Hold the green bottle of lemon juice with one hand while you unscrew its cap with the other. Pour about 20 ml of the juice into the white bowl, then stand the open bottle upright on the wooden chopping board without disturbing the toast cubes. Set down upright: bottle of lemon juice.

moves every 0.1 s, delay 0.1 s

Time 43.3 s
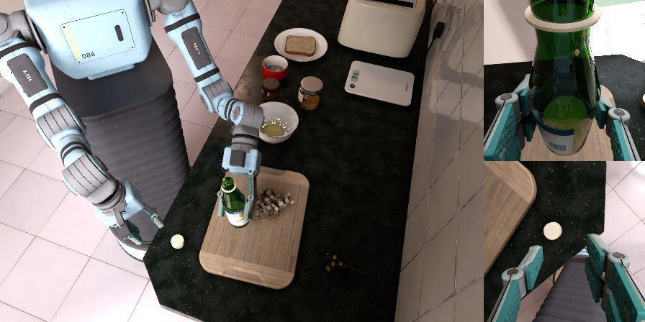C554 R444697345526597503412525460046e397663390 L493699355486544411404516523052e480702454

L486522491502490511500
L489523494502493509500
L495520498501496505500
L498515500
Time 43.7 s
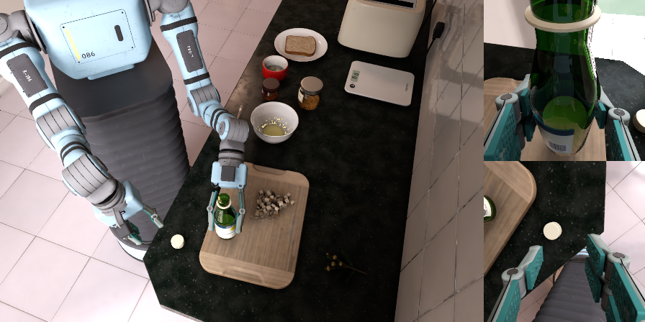C554 R444697345526597503412525460046e397663390 L488708351491545411401501510052e470705453

L500509502
L500505502
L500503501
L500502500
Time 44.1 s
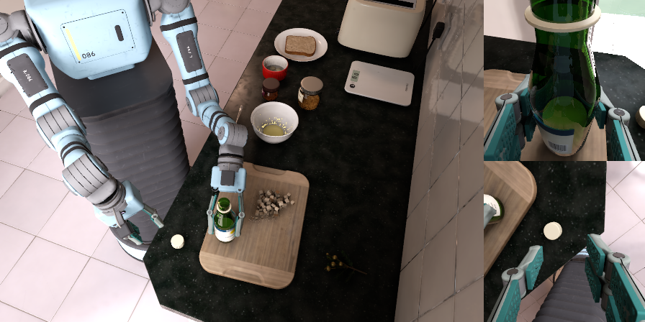C554 R444697345526597503412525460046e397663390 L488712351491545411400500510052e469706454

hold
hold
L499499501
hold
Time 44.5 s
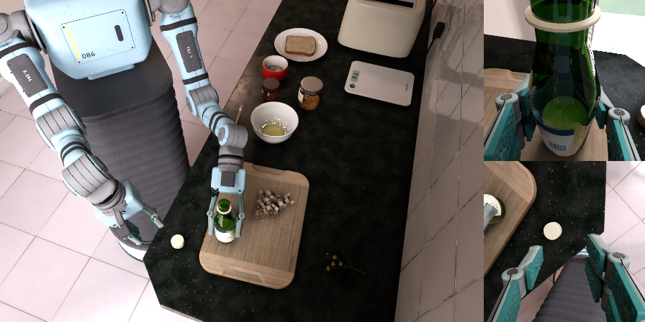C554 R444697345526597503412525460046e397663390 L488712351491545411400500510052e469706454

hold
hold
hold
L500500500500500500533
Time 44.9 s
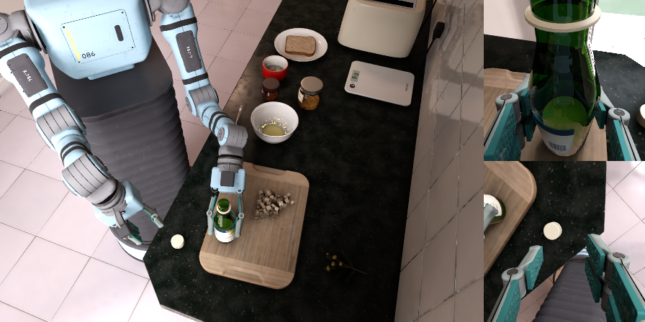C554 R444697345526597503412525460046e397663390 L488712351491545411400500510052e469706454

hold
L500499501
hold
hold
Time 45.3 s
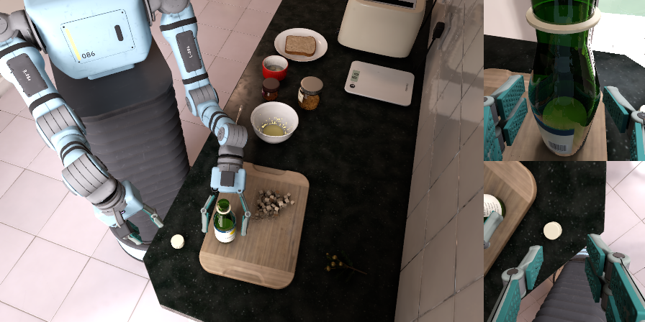C554 R444697345526597503412525460046e397663390 L488712351491545411400500510085e469706454

hold
hold
L500498504
L500495509
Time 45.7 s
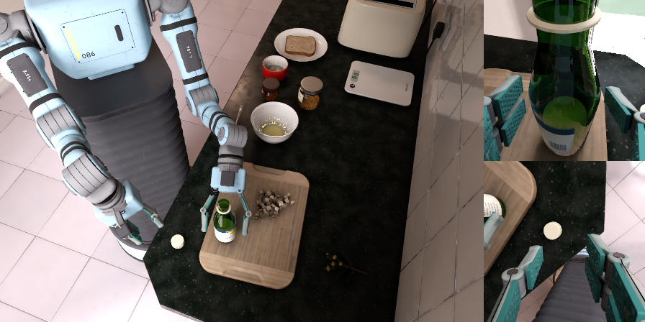C554 R444697345526597503412525460046e397663390 L488712351491545411400500510085e469706454

L501488517
L502482524
L503474529
L503468532
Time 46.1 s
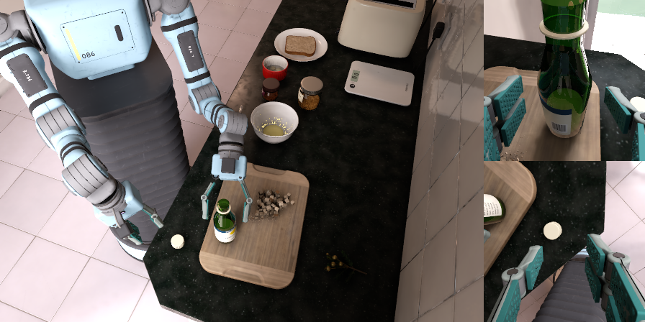C554 R444697345526597503412525460046e397663390 L489707359492545411400501509085e470708458

L503465531
L502468527
L501476519
L500484512
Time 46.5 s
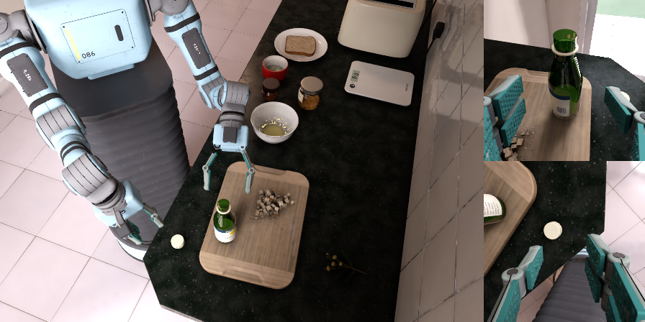C554 R444697345526597503412525460046e397663390 L490693371492545411400501509085e478708465

L500491506
L500496502
hold
hold
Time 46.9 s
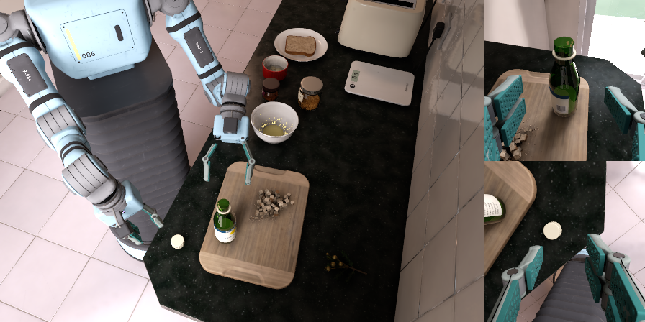C554 R444697345526597503412525460046e397663390 L490690374492545411400500510085e482706466

hold
hold
hold
hold
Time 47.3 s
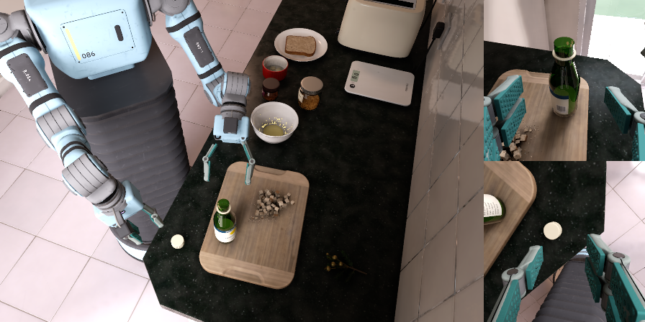C554 R444697345526597503412525460046e397663390 L490690374491545411400500510085e482706466

hold
hold
hold
hold
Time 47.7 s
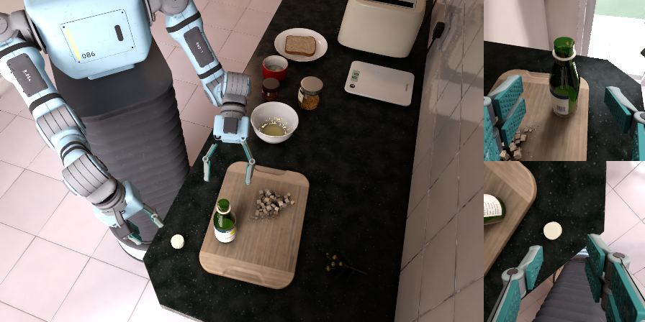C554 R444697345526597503412525460046e397663390 L490690374491545411400500510085e482706466

hold
hold
hold
hold
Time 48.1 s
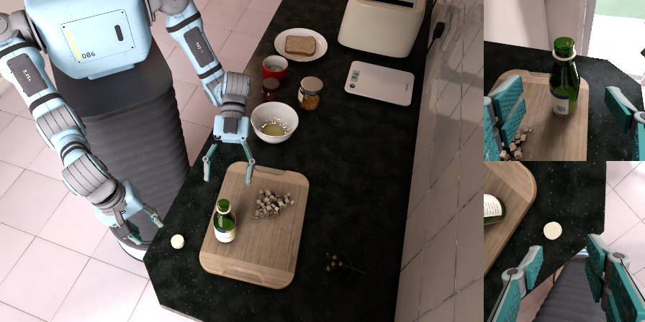C554 R444697345526597503412525460046e397663390 L490690374491545411400500510085e482706466

hold
hold
hold
hold
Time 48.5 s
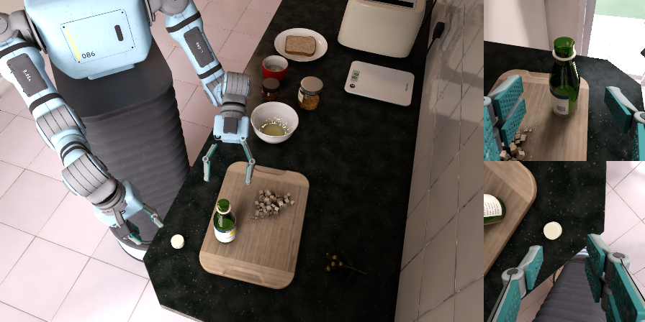C554 R444697345526597503412525460046e397663390 L490690374491545411400500510085e482706466

hold
hold
hold
hold
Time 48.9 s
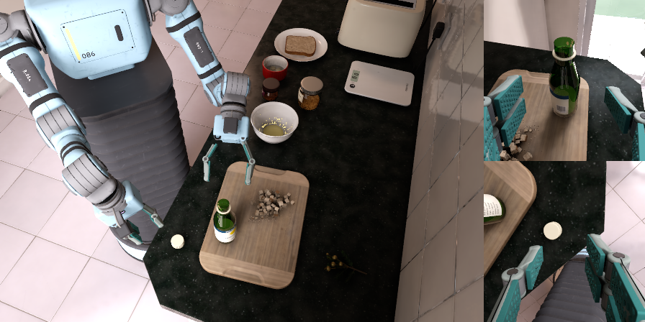C554 R444697345526597503412525460046e397663390 L490690374491545411400500510085e482706466

hold
hold
hold
hold
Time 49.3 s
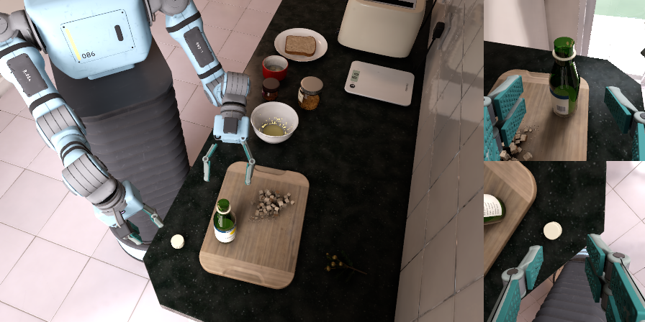C554 R444697345526597503412525460046e397663390 L490690374491545411400500510085e482706466

hold
hold
hold
hold
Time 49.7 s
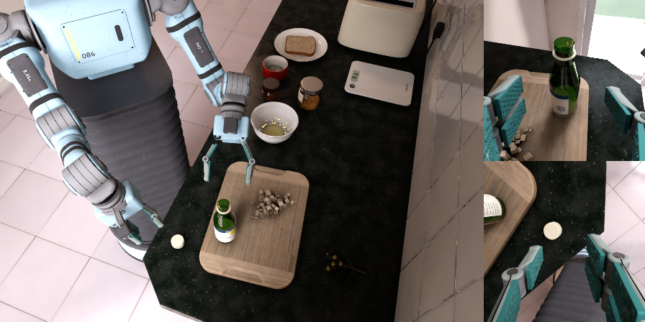C554 R444697345526597503412525460046e397663390 L490690374491545411400500510085e482706466

hold
hold
hold
hold
